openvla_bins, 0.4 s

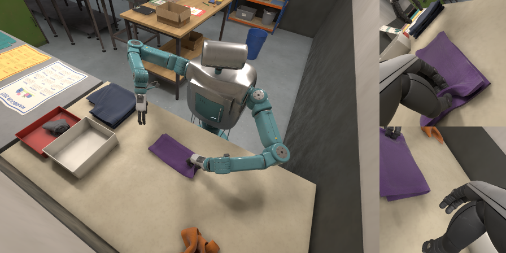R -255 -52 997, -7 64 76, -2 77 -64, 67, tips 15 6 124, 22 88 125, 4 88 126. L 29 211 941, -15 57 81, 83 52 -21, 5, tips 17 -42 119, 21 -60 123, 4 -64 123. Base. Camera 1684, 7 -61 -79

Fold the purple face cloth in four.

128 128 128 128 128 128 180 128 128 128 128 128 128 128 128 128 125 127 130 130 126 130 0 128 125 127 127 132 127 128 131 128 128 128 128
